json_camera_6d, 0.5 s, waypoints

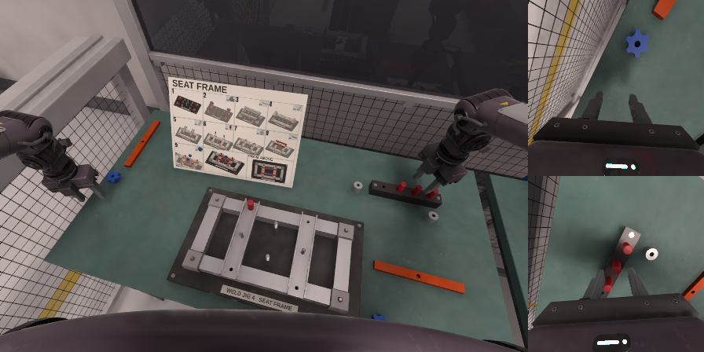R 473 20 761, 0 57 82, 27 79 -55, 42. L -517 59 766, 0 55 83, 98 -15 10, 47. Base. Head 3 56. Camera 714, 0 -56 -83
{"right": {"position": [0.473, 0.020, 0.761], "rotation": [0.964, -0.221, 0.148, 0.265, 0.795, -0.546], "gripper": 0.042}, "left": {"position": [-0.517, 0.059, 0.766], "rotation": [-0.180, -0.819, 0.544, 0.984, -0.149, 0.101], "gripper": 0.047}, "base": [0.000, 0.000, 0.000], "head": [0.045, 0.971]}

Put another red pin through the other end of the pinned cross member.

{"right": {"position": [0.474, 0.036, 0.785], "rotation": [0.965, -0.214, 0.148, 0.261, 0.798, -0.543], "gripper": 0.042}, "left": {"position": [-0.517, 0.059, 0.767], "rotation": [-0.180, -0.819, 0.545, 0.984, -0.149, 0.101], "gripper": 0.047}, "base": [0.000, 0.000, 0.000], "head": [0.044, 0.971]}
